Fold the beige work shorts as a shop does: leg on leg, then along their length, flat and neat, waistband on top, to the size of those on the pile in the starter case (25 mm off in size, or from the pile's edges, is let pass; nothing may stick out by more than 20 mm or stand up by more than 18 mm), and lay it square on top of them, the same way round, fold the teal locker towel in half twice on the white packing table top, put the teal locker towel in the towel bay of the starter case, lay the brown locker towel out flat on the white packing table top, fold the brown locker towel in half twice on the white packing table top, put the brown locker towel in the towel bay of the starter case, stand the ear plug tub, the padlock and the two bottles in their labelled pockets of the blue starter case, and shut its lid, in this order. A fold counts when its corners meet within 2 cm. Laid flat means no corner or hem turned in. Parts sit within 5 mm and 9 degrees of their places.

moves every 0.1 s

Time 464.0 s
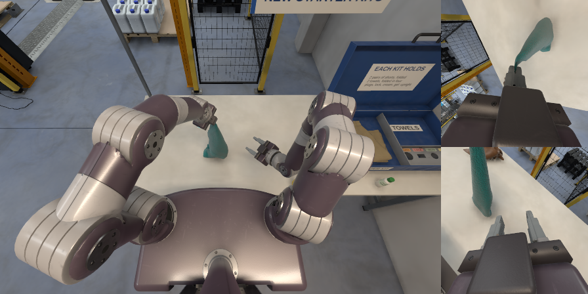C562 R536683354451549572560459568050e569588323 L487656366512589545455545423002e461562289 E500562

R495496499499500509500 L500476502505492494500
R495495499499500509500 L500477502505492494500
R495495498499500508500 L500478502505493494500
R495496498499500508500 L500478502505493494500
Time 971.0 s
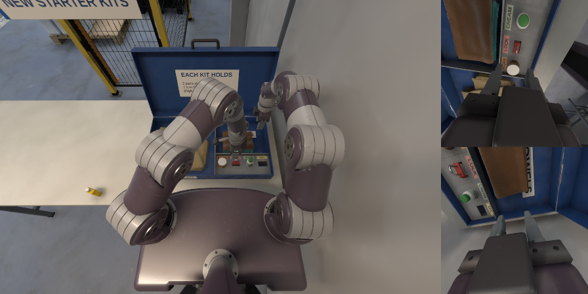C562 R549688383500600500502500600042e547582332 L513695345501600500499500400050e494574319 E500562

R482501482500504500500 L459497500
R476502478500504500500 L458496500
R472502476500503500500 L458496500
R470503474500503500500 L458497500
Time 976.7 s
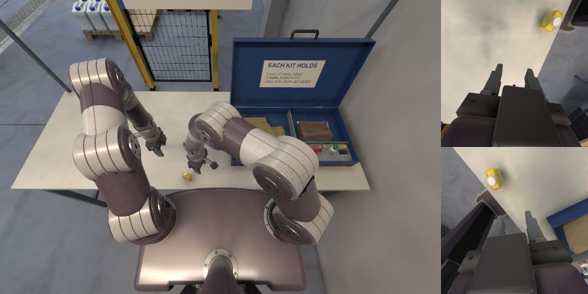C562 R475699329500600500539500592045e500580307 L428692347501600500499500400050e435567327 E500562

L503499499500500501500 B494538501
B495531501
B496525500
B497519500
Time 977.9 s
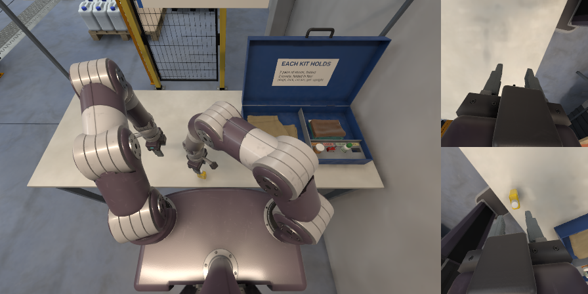C562 R474699329500600500539500592045e499580306 L428692347500600500499500400050e434567326 E500562

hold
hold
R500503500
R498507500500499500500
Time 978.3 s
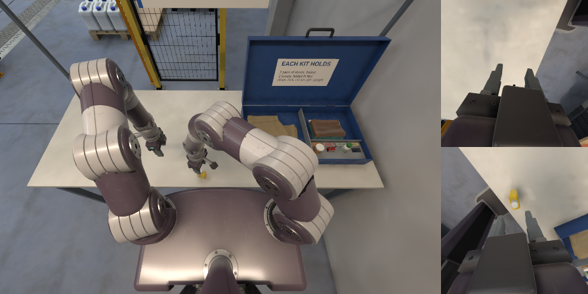C562 R474699329500600500539500592045e498581307 L428692347500600500499500400050e434567326 E500562

R497510500
R498512500500498500500
R498513501
R498515501501499501500
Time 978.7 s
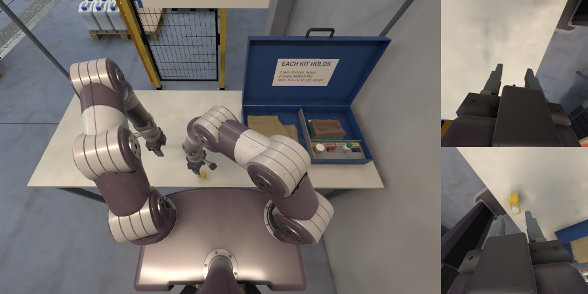C562 R472705329500600499537500593045e497586308 L428692347500600500499500400050e434567326 E500562

R499516500501498501500
R500516499
R499516500500499500500
R500516500
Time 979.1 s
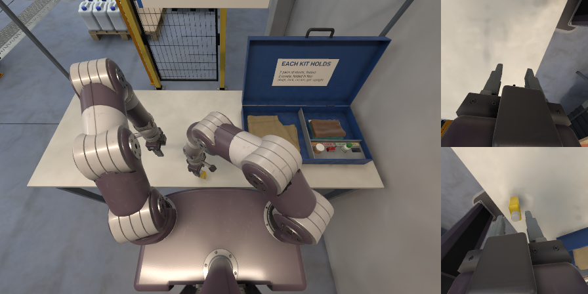C562 R471713330500600500535500594045e495593309 L428692347500600500499500400050e434567326 E500562

R501516499
R501516499
R501514499
R501512499
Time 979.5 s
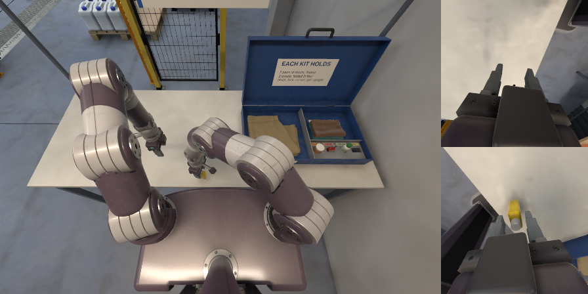C562 R471720330500600500535500594045e494600310 L428692347500600500499500400050e434567326 E500562

R501511499
R501508499
R501504499
hold
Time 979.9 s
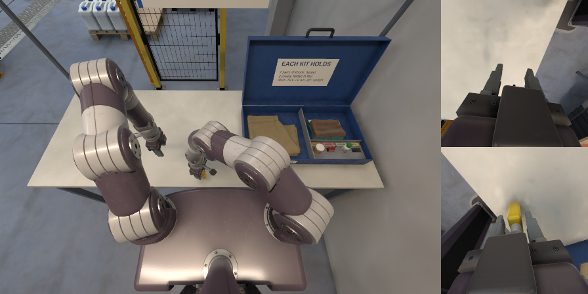C562 R472724330500600500535500594045e494603310 L428692347500600500499500400050e434567326 E500562

hold
hold
R501502499500500500495
R501504499
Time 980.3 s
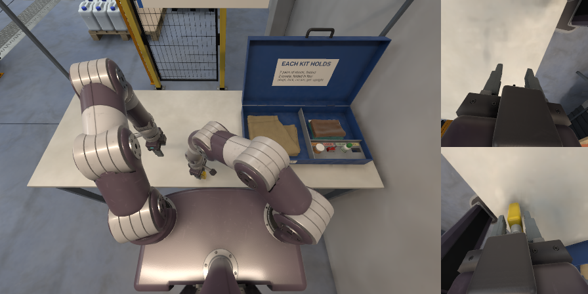C562 R472725330500600500535500594040e493604310 L428692347500600500499500400050e434567326 E500562

R501502499501500501495
hold
R501499499500500500495
hold
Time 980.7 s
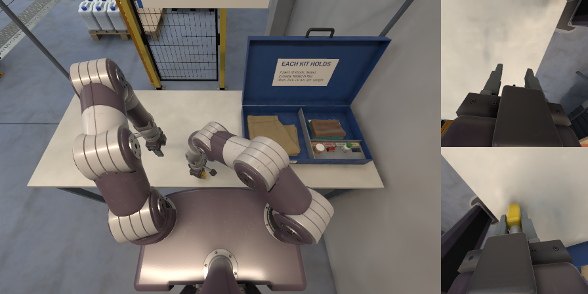C562 R471725330500600500535500594031e493605310 L428692347500600500499500400050e434567326 E500562

R500500500500500500495
hold
R501499499500500500495
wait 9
R501497499
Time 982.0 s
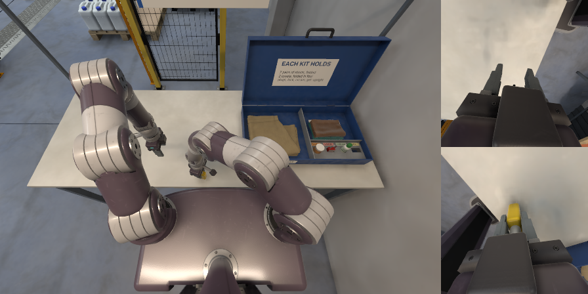C562 R471725330500600500535500594030e494605310 L428692347500600500499500400050e434567326 E500562

R501493499
R501490499
R501489499
R501487499
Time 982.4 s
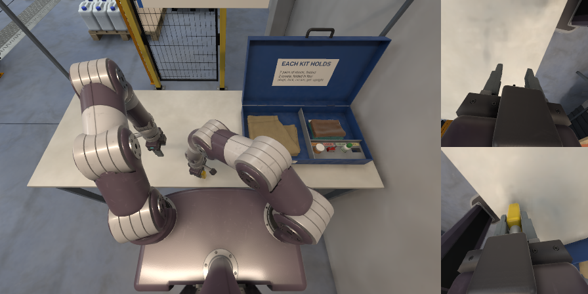C562 R471722330500600500535500594030e494601310 L428692347500600500499500400050e434567326 E500562

R501487499
R501491499
hold
hold
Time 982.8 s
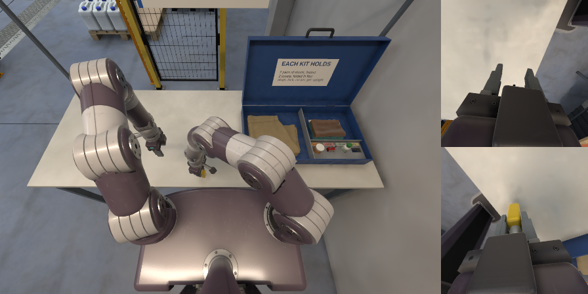C562 R472718330500600500535500594030e494598310 L428692347500600500499500400050e434567326 E500562

hold
R503490500500499500500
R507481501500498500500
R510477501500498500500
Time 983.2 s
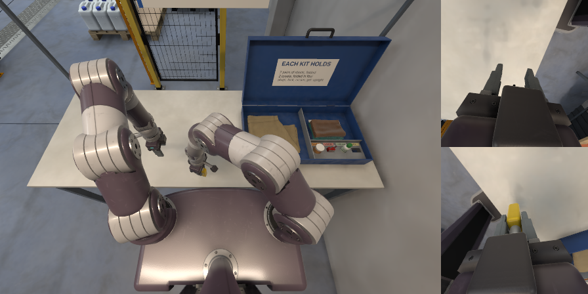C562 R473713330500600500533500594030e495594310 L428692347500600500499500400050e434567326 E500562

R512476502500498500500
R516477503500498500500
R519479503500497499500
R523482504500496499500
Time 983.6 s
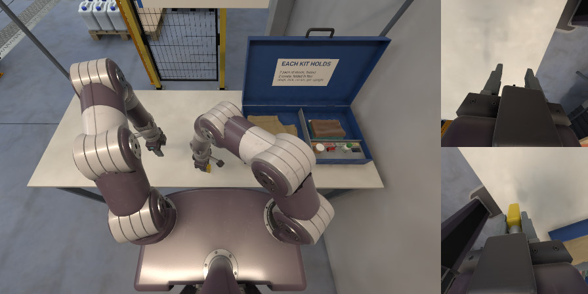C562 R480704332500600500529500596030e500584310 L428692347500600500499500400050e434567326 E500562

R529484505500496500500
R535485507500496500500
R539486508500495499500
R542489508499495499500
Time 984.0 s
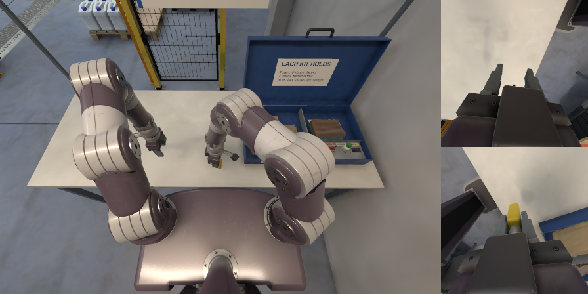C562 R495698335499600500522500597030e510577313 L428692347500600500499500400050e434567326 E500562

R543491509500495499500
R543493508500495499500
R543495507500495500500
R542497506500495500500
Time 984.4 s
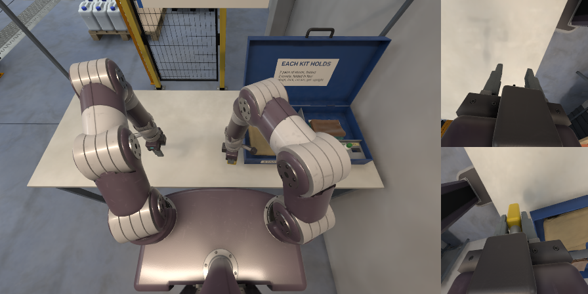C562 R514695339499600500515500599030e522573316 L428692347500600500499500400050e434567326 E500562

R541497507500496499500
R541498507500496499500
R540498506501496499500
R539498505501497499500
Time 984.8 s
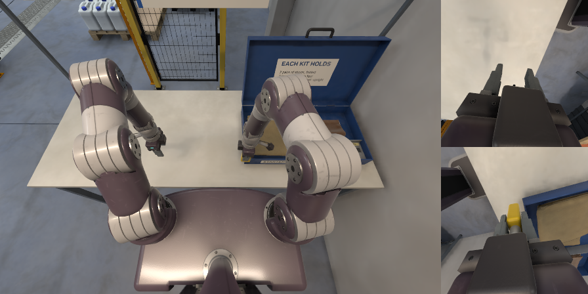C562 R531695342499600500509500600030e534572319 L427692347500600500499500400050e433567326 E500562

R537498505500497499500
R535499505500497499500
R532499504500497500500
R530499504500497500500
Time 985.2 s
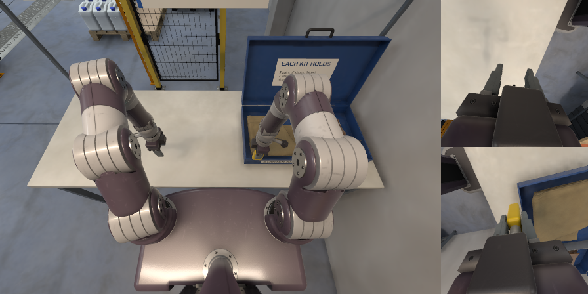C562 R546694344499600500504500600030e545571320 L427692347500600500499500400050e433567326 E500562

R528499504500497499500
R524499503
R519499502500498499500
R512500501
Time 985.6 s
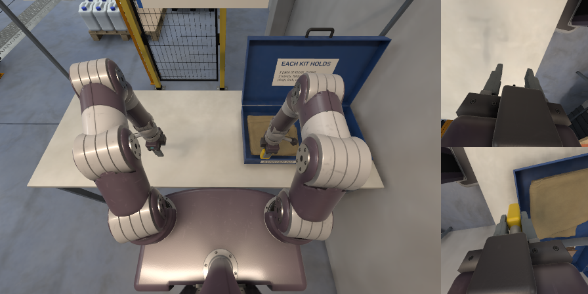C562 R555694346500600500501500600030e552572321 L427692347500600500499500400050e433567326 E500562

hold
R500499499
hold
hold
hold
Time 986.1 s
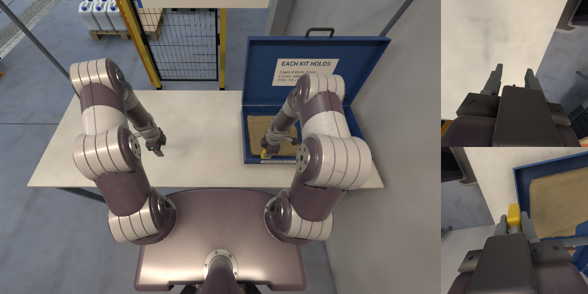C562 R556695346500600500501500600030e553572321 L427692347500600500499500400050e433567326 E500562

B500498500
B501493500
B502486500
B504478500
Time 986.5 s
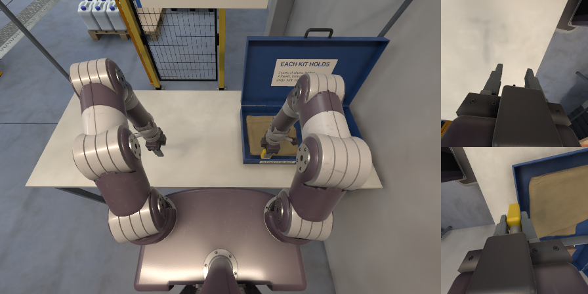C562 R556694346501600500501500600030e554572321 L428692347500600500499500400050e435567327 E500562

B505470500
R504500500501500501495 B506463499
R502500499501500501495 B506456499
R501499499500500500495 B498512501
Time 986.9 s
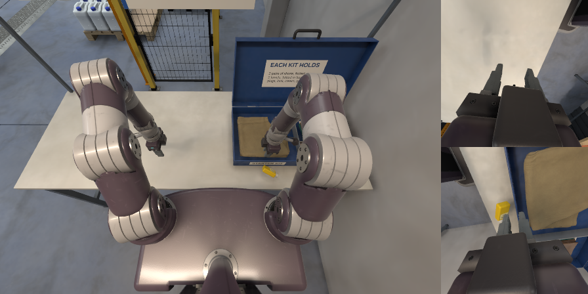C562 R556694346500600500501500600020e554572321 L428692347500600500499500400050e434567326 E500562

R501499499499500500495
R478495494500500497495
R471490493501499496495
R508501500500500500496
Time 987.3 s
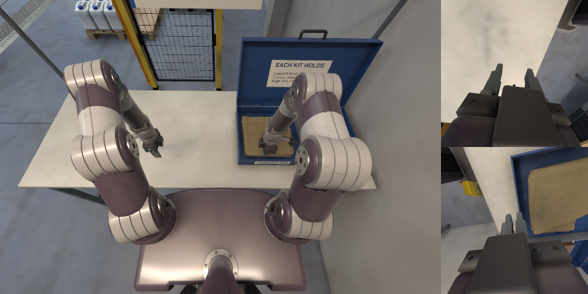C561 R557692346503600501500499600010e559571323 L429693347503600501500501400050e440567328 E500562

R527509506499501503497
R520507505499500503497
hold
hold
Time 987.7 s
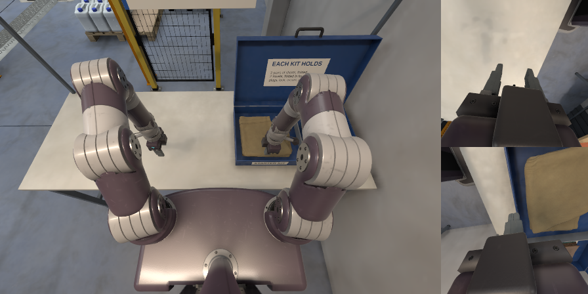C562 R554696345499600499500501600000e548572319 L425691346499600499499499400050e429567325 E500562

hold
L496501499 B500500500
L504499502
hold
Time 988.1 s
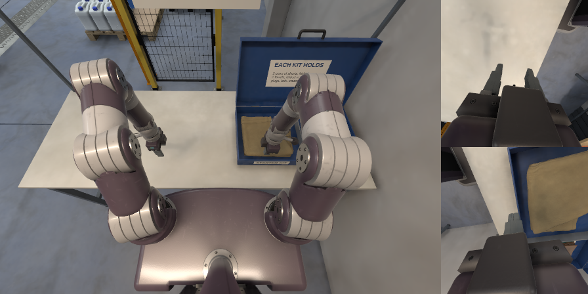C562 R556694346500600500500500600000e554572322 L428692348500600500499500400050e435567327 E500562

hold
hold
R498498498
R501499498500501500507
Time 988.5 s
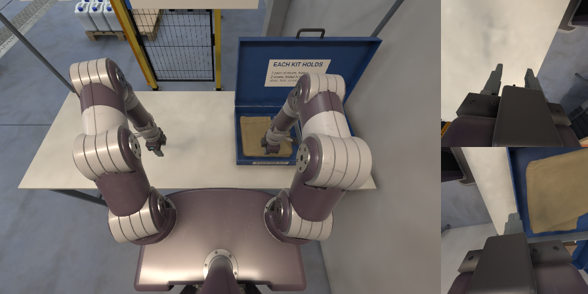C562 R556694346500600500500500600000e553572321 L428691347500600500499500400050e433567326 E500562

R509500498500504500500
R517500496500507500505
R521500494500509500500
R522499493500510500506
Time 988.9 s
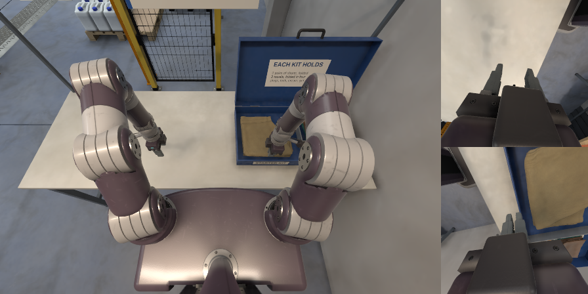C562 R562695344500600499510501600008e557572320 L427692347500600500499500400050e433567326 E500562

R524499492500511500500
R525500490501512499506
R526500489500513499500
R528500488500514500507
